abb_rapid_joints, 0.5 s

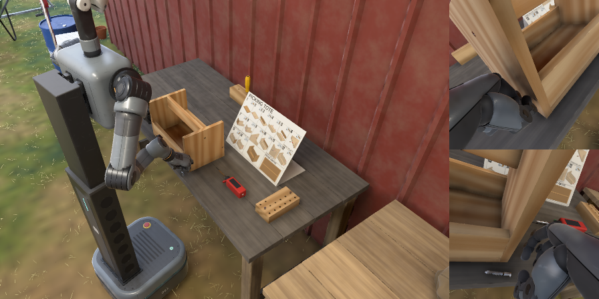R joints -40 27 -43 113 -45 -54 104, 262 -161 841, 8 21 -97, 77 -63 -8, 6, tips 18 30 107, 25 63 109, 6 44 75, -13 40 67. L joints 8 69 -62 106 61 -12 4, 383 251 827, -14 -20 -97, -82 57 1, 0, tips 37 -63 103, 25 -43 64, 6 -41 65, -13 -38 59. Torso joints 837. Base. Camera -480 -1200 2048, 53 54 -66, 70 -71 -1
T_ROB_R: MoveAbsJ [-39.8,27.2,-43.2,112.6,-45.3,-54.1,104.2], vmax, fine, tool0;
T_ROB_R: g_MoveTo 6.2;
T_ROB_R: Set_thumb [17.5,30.4,107.5];
T_ROB_R: Set_index [25.4,62.5,108.5];
T_ROB_R: Set_middle [5.6,43.7,75.3];
T_ROB_R: Set_ring [-13.1,40.2,66.7];
T_ROB_L: MoveAbsJ [7.6,69.4,-61.5,105.6,61.2,-12.2,3.8], vmax, fine, tool0;
T_ROB_L: g_MoveTo 0.0;
T_ROB_L: Set_thumb [37.5,-62.8,102.7];
T_ROB_L: Set_index [24.8,-42.7,64.4];
T_ROB_L: Set_middle [5.6,-40.6,64.6];
T_ROB_L: Set_ring [-13.0,-37.8,59.3];
Set_torso [837.4];
Set_base [0.0,0.0,0.0];

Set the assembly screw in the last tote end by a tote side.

T_ROB_R: MoveAbsJ [-38.8,25.8,-43.2,109.7,-45.9,-53.2,105.4], vmax, fine, tool0;
T_ROB_R: g_MoveTo 6.3;
T_ROB_R: Set_thumb [17.6,30.2,107.5];
T_ROB_R: Set_index [25.3,62.7,108.6];
T_ROB_R: Set_middle [5.6,43.7,75.4];
T_ROB_R: Set_ring [-13.1,40.2,66.1];
T_ROB_L: MoveAbsJ [7.7,69.4,-61.6,105.5,61.3,-12.2,3.8], vmax, fine, tool0;
T_ROB_L: g_MoveTo 0.6;
T_ROB_L: Set_thumb [37.0,-64.4,101.9];
T_ROB_L: Set_index [25.0,-42.4,63.9];
T_ROB_L: Set_middle [5.6,-40.8,64.2];
T_ROB_L: Set_ring [-12.8,-37.9,59.3];
